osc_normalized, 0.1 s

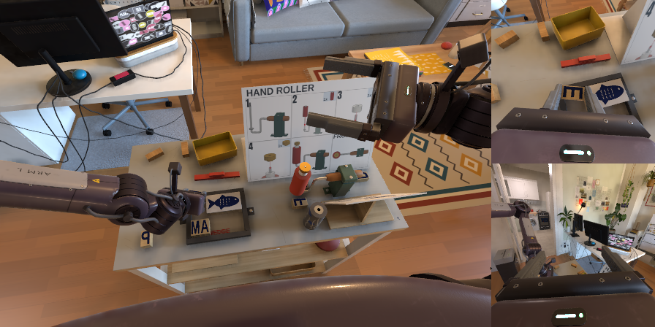R 405 -173 450, 48 87 -7, 87 -47 13, 110. L 455 93 71, 58 -19 -79, -31 -95 0, 44. Base. Head -8 56. Camera 125 -11 693, 55 -8 -83, -14 -99 0

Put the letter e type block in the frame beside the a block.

[0.000, 0.000, 0.000, 0.000, 0.000, 0.000, -1.00, -0.029, -0.019, 0.004, 0.002, 0.001, -0.115, 0.38, 0.000, 0.000, 0.000, 0.000, 0.000]
